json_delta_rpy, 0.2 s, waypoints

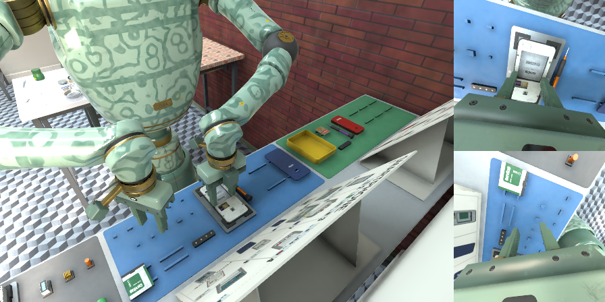R 440 -181 76, 1 0 -100, -85 -53 0, 42. L 440 4 32, 0 0 -100, 0 100 0, 48. Base. Camera 793 -236 542, -62 45 -64, 59 80 -1

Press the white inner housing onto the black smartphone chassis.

{"right": {"position": {"x": -0.7, "y": 1.0, "z": -0.5}, "rotation": {"roll": 0.0, "pitch": 0.0, "yaw": -0.2}}, "left": {"position": {"x": 0.0, "y": 0.0, "z": -6.0}, "rotation": {"roll": 0.3, "pitch": -0.4, "yaw": 0.0}}, "base": {"forward": -0.2, "left": 0.1, "turn_left": 0.0}}
